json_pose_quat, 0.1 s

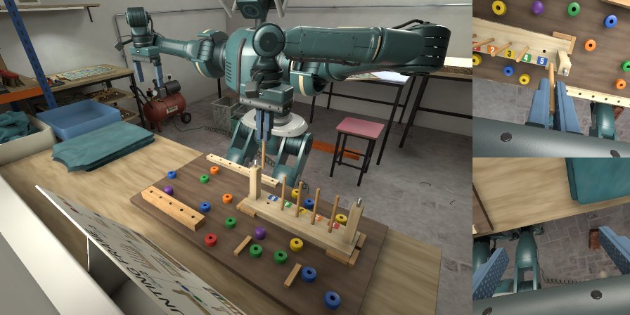R 286 -321 282, 0 0 -100, 0 -100 0, 110. L 378 244 254, 0 -1 -100, 0 -100 1, 7. Base. Camera 848 534 530, -66 -53 -52, -61 79 -3
{"right": {"position": [0.286, -0.321, 0.282], "rotation": [0.000, -1.000, 0.000, 0.001], "gripper": 0.110}, "left": {"position": [0.378, 0.244, 0.254], "rotation": [0.003, 1.000, 0.002, 0.002], "gripper": 0.007}, "base": [0.000, 0.000, 0.000]}

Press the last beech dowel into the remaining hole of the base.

{"right": {"rotation": [0.000, -1.000, 0.000, 0.000]}, "left": {"position": [0.371, 0.260, 0.215], "rotation": [0.000, 1.000, 0.002, -0.001], "gripper": 0.000}}
